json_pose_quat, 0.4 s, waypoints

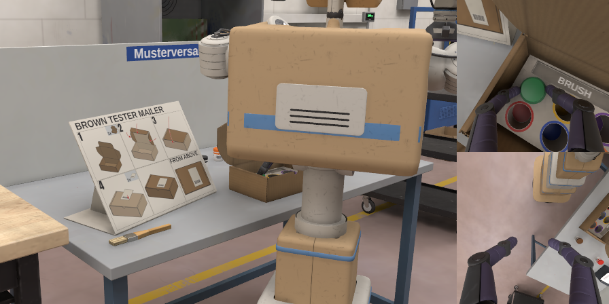R 328 -245 372, 0 0 -100, 0 100 0, 52, tips 0 -35 146, 0 34 146. L 286 232 52, 0 50 -86, 100 1 0, 42, tips 0 30 146, 0 -29 146. Base. Camera -1296 -187 548, 92 30 -25, 32 -95 2
{"right": {"position": [0.328, -0.245, 0.372], "rotation": [0.001, 0.000, -1.000, -0.001], "gripper": 0.052, "thumb": [0.000, -0.035, 0.146], "index": [0.000, 0.034, 0.146]}, "left": {"position": [0.286, 0.232, 0.052], "rotation": [0.184, -0.681, -0.685, -0.183], "gripper": 0.042, "thumb": [0.000, 0.030, 0.146], "index": [0.000, -0.029, 0.146]}, "base": [0.000, 0.000, 0.000]}

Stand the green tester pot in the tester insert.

{"right": {"rotation": [0.001, 0.000, -1.000, 0.000]}, "left": {"position": [0.286, 0.232, 0.066], "gripper": 0.045, "index": [0.000, -0.032, 0.146]}, "base": [0.000, 0.000, -0.001]}
